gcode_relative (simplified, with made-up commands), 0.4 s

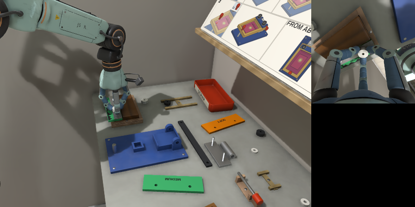R 415 129 51, 0 0 -100, -98 -21 0, 20, tips 0 -18 146, 16 9 146, -15 9 146. Base. Camera 145 -558 523, 45 72 -53, 85 -53 0

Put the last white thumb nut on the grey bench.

G91 G1 X-0.1 Y-0.1 Z3.0 A0.0 B0.0 C0.0 S5.5
